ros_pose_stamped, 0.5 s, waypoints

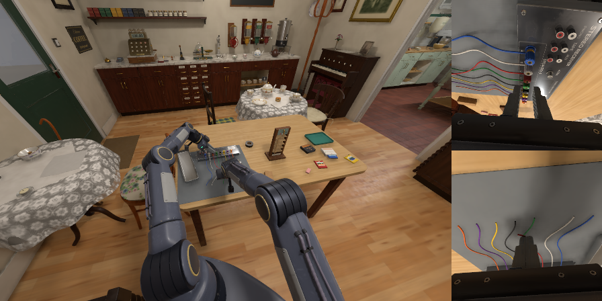R 526 302 789, 37 33 -87, -67 74 0, 0. L 655 462 820, 41 -47 -78, 75 66 0, 19. Camera 48 43 1457, 66 35 -66, 47 -88 0
right_pose: {position: {x: 0.5264, y: 0.3023, z: 0.7887}, orientation: {x: -0.346, y: 0.902, z: 0.092, w: 0.242}}
right_gripper: {position: 0.0000}
left_pose: {position: {x: 0.6551, y: 0.4621, z: 0.8197}, orientation: {x: 0.390, y: 0.858, z: -0.139, w: 0.303}}
left_gripper: {position: 0.0195}

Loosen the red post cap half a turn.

right_pose: {position: {x: 0.5258, y: 0.3032, z: 0.7881}, orientation: {x: -0.345, y: 0.903, z: 0.091, w: 0.238}}
right_gripper: {position: 0.0025}
left_pose: {position: {x: 0.6554, y: 0.4617, z: 0.8081}, orientation: {x: 0.388, y: 0.859, z: -0.138, w: 0.304}}
